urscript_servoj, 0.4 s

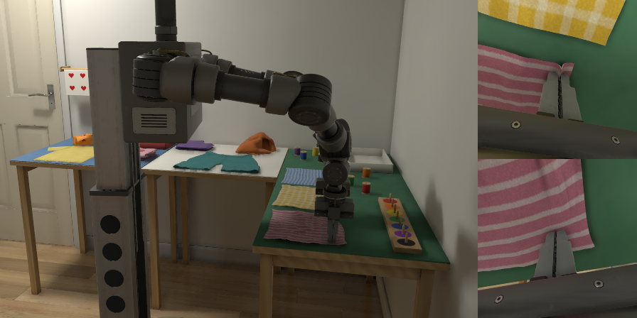R joints 86 5 -128 75 -51 5 -99, 549 -112 774, 0 0 -100, 99 -14 0, 1. L joints 82 1 -123 61 -57 7 57, 579 85 773, 1 0 -100, 99 -15 1, 2. Torso joints 765. Base. Camera 315 -1356 1332, -3 97 -25, 100 4 1
servoj([1.4925, 0.0922, -2.2411, 1.3004, -0.8911, 0.0928, -1.7288]) # right
rq_move(252) # right
servoj([1.4255, 0.0104, -2.1389, 1.0647, -0.9950, 0.1235, 0.9895]) # left
rq_move(250) # left
set_torso([0.765])
set_base([0.000, 0.000, 0.0000])

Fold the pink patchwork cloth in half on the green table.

servoj([1.5068, 0.0925, -2.2378, 1.3007, -0.9073, 0.1140, -1.7296]) # right
rq_move(131) # right
servoj([1.4200, 0.0088, -2.1416, 1.0589, -0.9935, 0.1266, 0.9863]) # left
rq_move(255) # left
set_base([0.000, 0.000, -0.0003])
